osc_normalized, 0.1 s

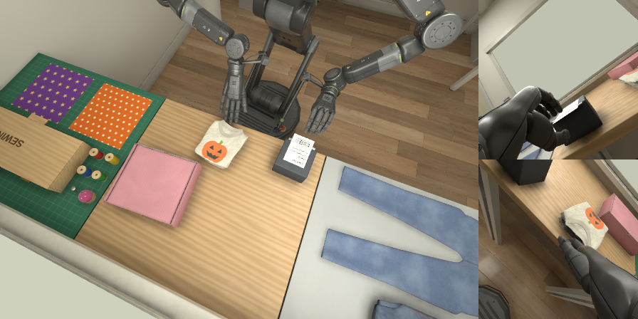R 376 37 23, -18 -7 -98, 92 34 -20, 28, tips 55 104 74, 27 143 96, 4 151 105, -17 145 98, -40 123 85. L 378 344 80, 79 8 -61, -61 -6 -79, 34, tips 15 -23 124, 21 -71 125, 5 -72 125, -12 -72 122, -28 -74 109. Base. Camera 845 351 779, -30 -21 -93, -54 84 -1

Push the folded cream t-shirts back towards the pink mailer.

[0.002, 0.001, 0.001, 0.000, 0.000, 0.000, 0.41, 0.000, 0.000, 0.000, 0.000, 0.000, 0.000, 0.000, 0.000, 0.000, 0.000, 0.000, 0.000, 0.000, 0.000, 0.000, 0.000, 0.000, 0.000, 0.000, 0.000, 0.000, 0.29, 0.000, 0.000, 0.000, 0.000, 0.000, 0.000, 0.000, 0.000, 0.000, 0.000, 0.000, 0.000, 0.000, 0.000, 0.000, 0.000, 0.000, 0.000]
